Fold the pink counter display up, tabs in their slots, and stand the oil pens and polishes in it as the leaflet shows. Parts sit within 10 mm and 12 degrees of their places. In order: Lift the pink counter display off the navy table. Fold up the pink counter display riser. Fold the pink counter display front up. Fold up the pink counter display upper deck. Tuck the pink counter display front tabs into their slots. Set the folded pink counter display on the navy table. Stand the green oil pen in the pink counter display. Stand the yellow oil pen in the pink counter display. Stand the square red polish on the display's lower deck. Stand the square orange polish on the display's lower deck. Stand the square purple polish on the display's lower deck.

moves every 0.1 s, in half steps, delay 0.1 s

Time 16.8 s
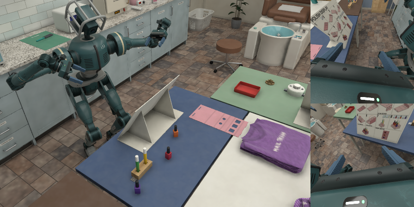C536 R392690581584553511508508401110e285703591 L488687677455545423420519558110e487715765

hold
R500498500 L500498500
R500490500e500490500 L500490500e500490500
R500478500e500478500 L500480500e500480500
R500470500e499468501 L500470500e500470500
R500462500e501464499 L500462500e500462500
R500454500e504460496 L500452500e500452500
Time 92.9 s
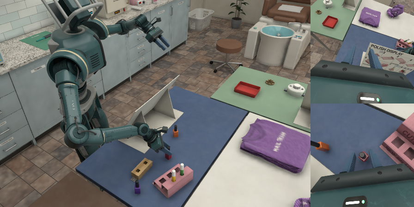C536 R510748491563577510517500401039e415682450 L511663614568562460449500414040e438660695

R500500500
hold
hold
hold
R500498500
R500488500e502488493
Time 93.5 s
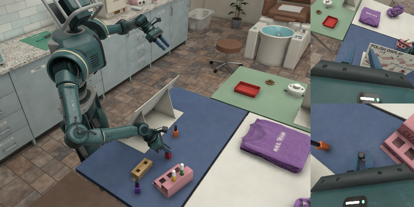C536 R510748491562577511518500402015e415682449 L511663614568562460449500414040e438660695

R502472496500502500500
R507444475500506500500
R516426451502510499500
R529438417502510499500
R537468394501510502500
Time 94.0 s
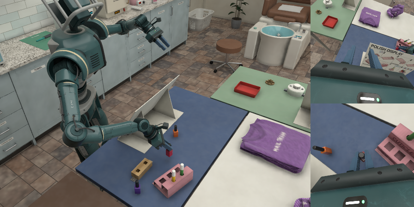C536 R513736484563577508513500401015e415674445 L511663614568562460449500414040e438660695

R535484398501508502500
R527490421500506500500
R514494455499504498500
R505500484
R502518499
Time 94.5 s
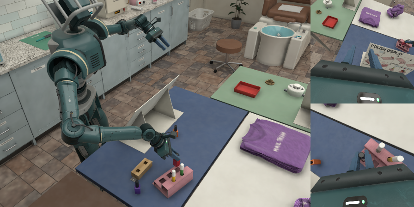C536 R520732464563577505507500400015e415670443 L511663614568562460449500414040e438660695

R501534502
R498528501
R498512501
hold
hold
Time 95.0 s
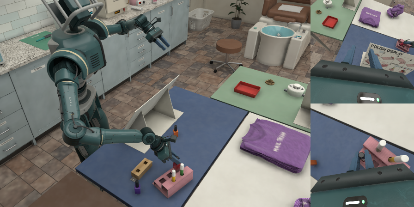C536 R520737464563577505507500400015e416673445 L511663614568562460449500414040e438660695

R502502499
R505504496
R505508496
R505510496
R502510496
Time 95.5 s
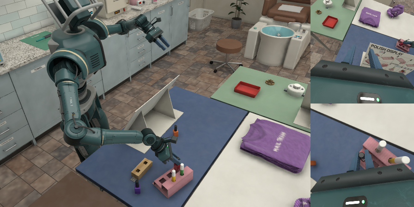C536 R521739463563577505507500400015e417674445 L511663614568562460449500414040e438660695

R500510500
R498512501
R500512500
R502512499
R500512500
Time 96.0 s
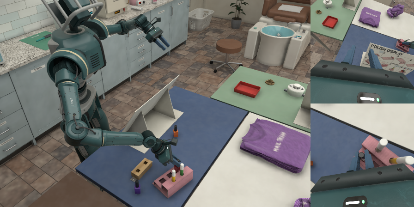C536 R521742463563577505507500400015e417675446 L511663614568562460449500414040e438660695

R500510500
R500510500
R500512500
R500512500
R500512500
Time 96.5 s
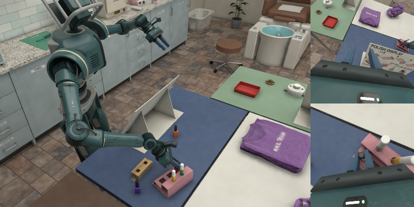C536 R521745463563577504507500400015e418676447 L511663614568562460449500414040e438660695

R498512501
R500512500
R500510500
R500508500
Re504496499
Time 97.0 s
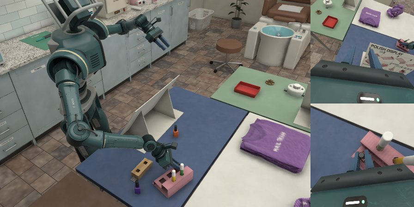C536 R521747463564577504507500400015e418678448 L511663614568562460449500414040e438660695

R500500500
hold
hold
hold
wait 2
R500500500500500500510e497506502
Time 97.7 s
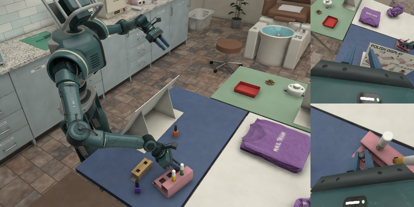C536 R521747463564577504507500400015e418677447 L511663614568562460449500414040e438660695

R500500500500500500509
hold
hold
R496492501
R484464502500498500500
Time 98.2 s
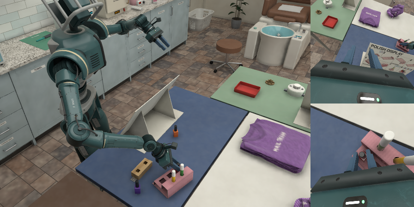C536 R521747463564577504507500400024e418677447 L511663614568562460449500414040e438660695

R476440515500490500516
R481442556500468500500
R490460599500448500500
R498480623500436500500
R501492630500430500500
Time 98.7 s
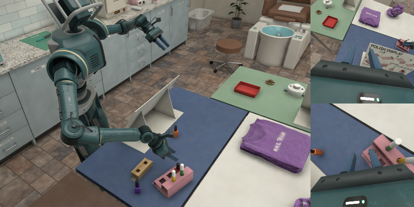C536 R517735477560577521533500406040e417672444 L511663614568562460449500414040e438660695

R502498632500428500500
R502498632502428499500
R501498630502430499500
R498498620500434500500
R497496598500446500500
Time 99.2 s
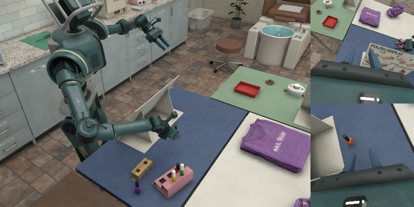C536 R517735512536576554583500444040e432679455 L511663614568562460449500414040e438660695

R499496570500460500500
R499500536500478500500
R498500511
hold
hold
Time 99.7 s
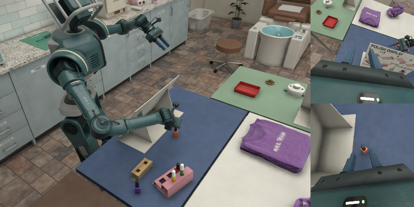C536 R517734524522576561594500466040e438680460 L511663614568562460449500414040e438660695

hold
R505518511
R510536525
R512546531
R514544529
